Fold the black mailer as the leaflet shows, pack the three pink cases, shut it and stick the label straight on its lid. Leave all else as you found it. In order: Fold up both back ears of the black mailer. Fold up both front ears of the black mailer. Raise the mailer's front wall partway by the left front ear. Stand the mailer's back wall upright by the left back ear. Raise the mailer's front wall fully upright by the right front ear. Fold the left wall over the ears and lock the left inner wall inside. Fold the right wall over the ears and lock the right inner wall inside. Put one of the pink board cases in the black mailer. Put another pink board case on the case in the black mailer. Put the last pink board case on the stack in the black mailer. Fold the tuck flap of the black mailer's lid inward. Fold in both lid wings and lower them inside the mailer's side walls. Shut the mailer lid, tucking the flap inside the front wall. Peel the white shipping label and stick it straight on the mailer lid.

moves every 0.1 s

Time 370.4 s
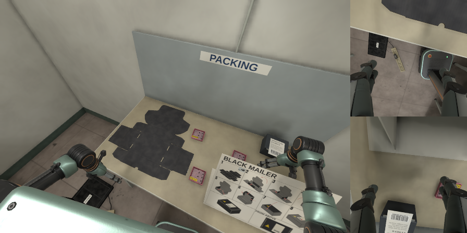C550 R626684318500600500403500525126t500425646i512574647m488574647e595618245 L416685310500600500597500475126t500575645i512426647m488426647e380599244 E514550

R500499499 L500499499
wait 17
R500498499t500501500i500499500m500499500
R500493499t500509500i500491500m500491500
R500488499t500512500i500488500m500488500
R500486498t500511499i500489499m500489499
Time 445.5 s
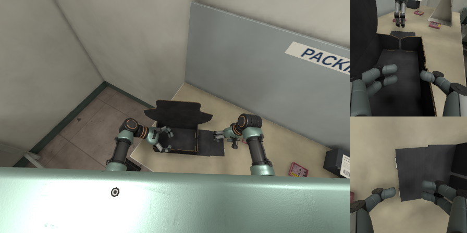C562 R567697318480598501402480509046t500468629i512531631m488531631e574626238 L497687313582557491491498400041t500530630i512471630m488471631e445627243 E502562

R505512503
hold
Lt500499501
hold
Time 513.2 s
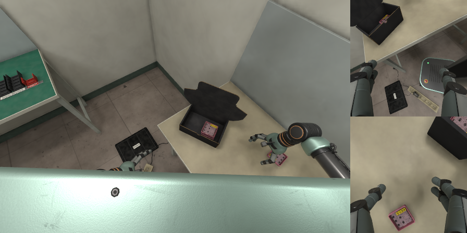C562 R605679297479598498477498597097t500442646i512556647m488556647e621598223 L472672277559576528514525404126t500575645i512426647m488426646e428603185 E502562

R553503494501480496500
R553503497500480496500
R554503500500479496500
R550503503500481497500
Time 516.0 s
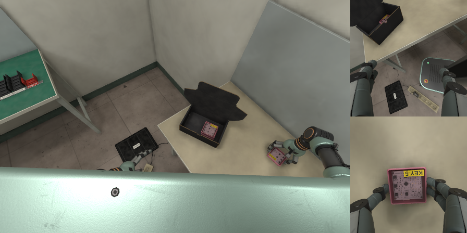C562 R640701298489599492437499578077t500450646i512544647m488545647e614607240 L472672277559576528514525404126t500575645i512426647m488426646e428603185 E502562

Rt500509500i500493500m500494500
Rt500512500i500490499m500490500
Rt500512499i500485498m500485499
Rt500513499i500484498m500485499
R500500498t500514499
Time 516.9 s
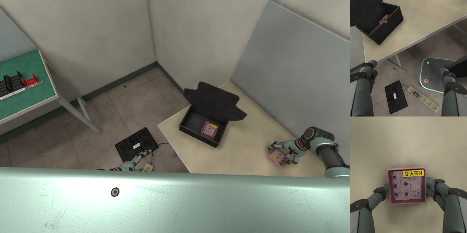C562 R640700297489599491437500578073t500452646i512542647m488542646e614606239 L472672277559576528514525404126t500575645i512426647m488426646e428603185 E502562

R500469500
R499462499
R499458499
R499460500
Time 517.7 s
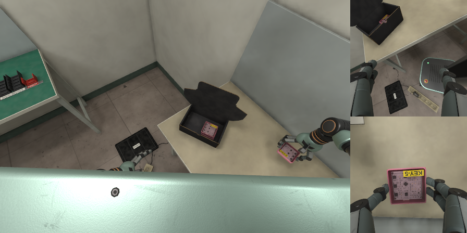C562 R640679297489599491437500578073t500452646i512542647m488542646e627592231 L472672277559576528514525404126t500575645i512426647m488426646e428603185 E502562

R486498503500507500500
R471497507500515500500
R458496510500521500500
R452496512500525500500
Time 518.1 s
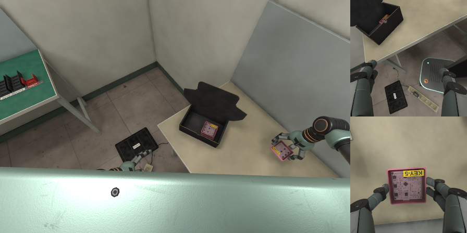C562 R630679300488599493453500588073t500452646i512542647m488542646e625594230 L471672277559576528514525404126t500575645i512426647m488426646e428603185 E502562

R449496513500527500500
R450496513500527500500
R450496513500527500500
R448496514500527501500
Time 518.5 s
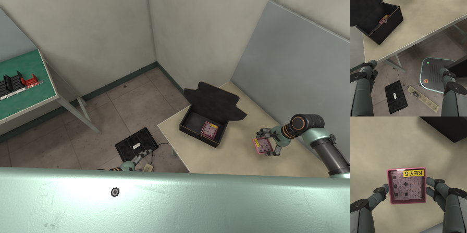C562 R608677306486599499492500600073t500452646i512542647m488542646e616604229 L472672277559576528514525404126t500575645i512426647m488426646e428603185 E502562

R450496513500526501500
R450496513500526500500
R449496514500526500500
R448497516500524500500
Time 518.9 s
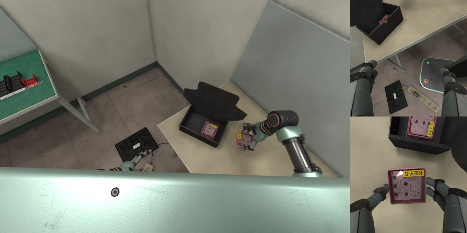C562 R586676313486599504531500595073t500452646i512542647m488542646e598618231 L472672277559576528514525404126t500575645i512426647m488426646e428603185 E502562

R449499521500517500500
R452500525500509500500
R452502529500504500500
R455503529
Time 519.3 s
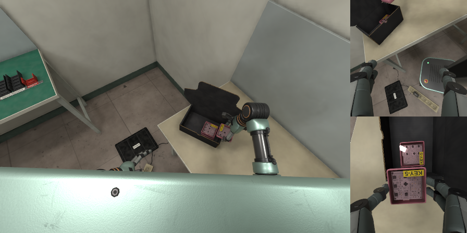C562 R565676323487599506547500588073t500452646i512542647m488542646e571627241 L472672277559576528514525404126t500575645i512426647m488426646e428603185 E502562

R461502526
R470504520
R484516514
R498528508
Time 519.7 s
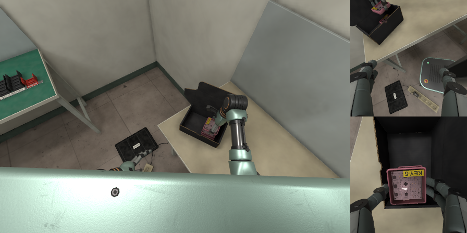C562 R552680333488599506547500588073t500452646i512542647m488542646e557626250 L472672276559576528514525404126t500575645i512426647m488426646e429603185 E502562

R504530503
R503526501
R501521500
R500514500
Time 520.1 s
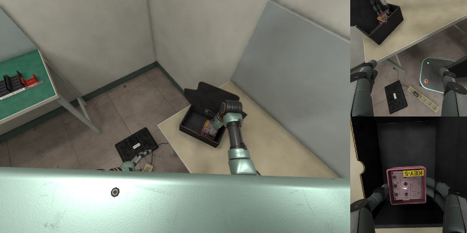C562 R552692334487599506547501588073t500452646i512542647m488542646e557626252 L472672276559576528514525404126t500575645i512426647m488426646e428603185 E502562

R500507499
hold
hold
hold
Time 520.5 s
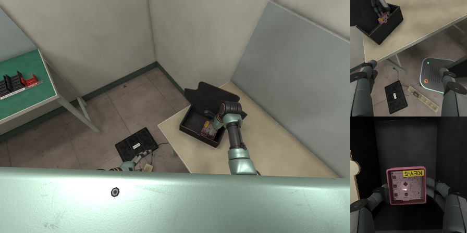C562 R553693335487599507547500588073t500452646i512542646m488542646e558626252 L472672277559576528514525404126t500575645i512426647m488426646e428603185 E502562

R500500500
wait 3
R500499500
hold
hold
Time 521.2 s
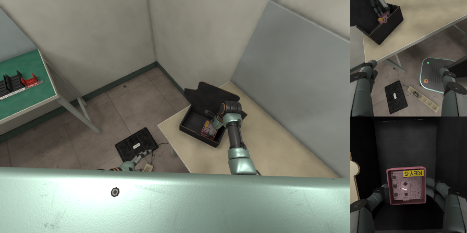C562 R552693335487599506547500588073t500452646i512541646m488542646e558626252 L472672276559576528514525404126t500575645i512426647m488426646e428603185 E502562

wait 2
Rt500508500i500493500m500494500
Rt500499500i500499500m500499500
R500500499t500498500i500501500m500501500
Rt500498500i500503500m500503500
Rt500497500i500504500m500504500
Rt500493500i500511500m500510500
Ri500511500m500510500
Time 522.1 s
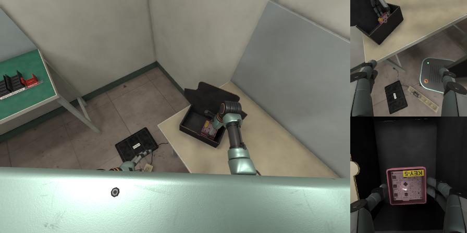C562 R552693335487599506547500588084t500446646i512547647m488547647e558626252 L472672276559576528514525404126t500575645i512426647m488426646e428603185 E502562

Rt500497500i500508500m500508500
hold
hold
hold
hold
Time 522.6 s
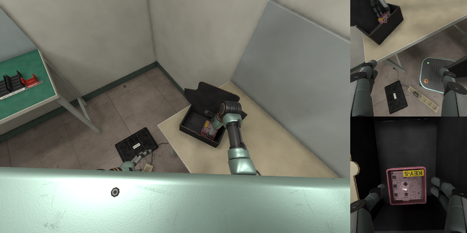C562 R552693335487599506547500588094t500444646i512555647m488555647e558626252 L472672276559576528514525404126t500575645i512426647m488426646e428603185 E502562

R500495499
R500488498
R499479496
R498469495
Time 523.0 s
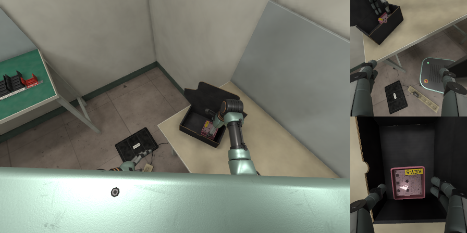C562 R552687334487599507547500588094t500444646i512555647m488555647e557626251 L472672276559576528514525404126t500575645i512426647m488426646e428603185 E502562

R495464490
R491467482
R491476481
R495488489
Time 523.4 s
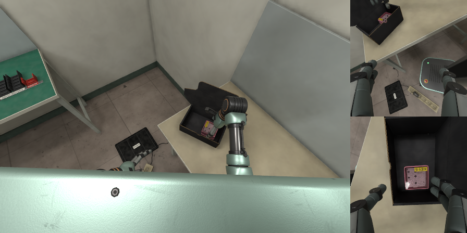C562 R549675328488599507547500588094t500444646i512555647m488555647e553627245 L472672277559576528514525404126t500575645i512426647m488426646e429603185 E502562

hold
hold
hold
hold
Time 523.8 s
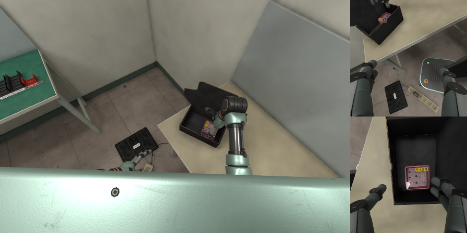C562 R549675327487599506547500588094t500444646i512555647m488555647e552627245 L472672276559576528514525404126t500575645i512426647m488426646e428603185 E502562

hold
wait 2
R501500499
hold
hold
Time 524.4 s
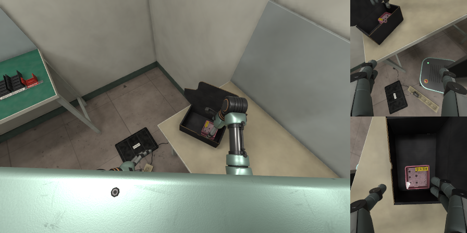C562 R549675327487599506547500588094t500444646i512555647m488555647e553627245 L472672276559576528514525404126t500575645i512426647m488426646e428603185 E502562

R498485498504499505500t500506500i500496500m500496500 L499492512499501498500t500496500i500504500m500505500
R496469497507497510500t500514500i500488500m500488500 L497484527498503495500t500488500i500512500m500513500
R494458498510495514500m500488500 L495478538497504493500t500488500i500511500m500512500
R492453500511493516500i500488500m500488500 L494475544496504492500t500490500i500510500m500511500
